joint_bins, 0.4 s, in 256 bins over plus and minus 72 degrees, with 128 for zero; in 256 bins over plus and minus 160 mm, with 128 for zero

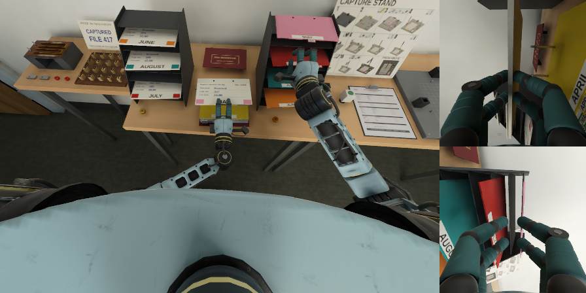R joints 12 37 -25 117 -19 -47 56, 608 -234 246, 99 -3 -15, 15 0 99, 12, tips 19 -14 131, 19 14 131, -19 14 131, -19 -14 131. L joints 3 7 -55 92 -91 -58 96, 496 12 133, 99 5 9, 9 0 -100, 0, tips 18 7 129, 19 -9 131, -19 -10 131, -19 6 130. Torso joints 699. Base. Head 4 67. Camera 111 2 615, 39 3 -92, 6 -100 0

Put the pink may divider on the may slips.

144 130 127 113 148 129 117 26 128 128 128 128 128 128 128 128 128 128 128 128 128 127 128 127 127 128 129 0 128 128 128 128 129 127 128 129 127 128 128 128 128 128 128 128 128 128
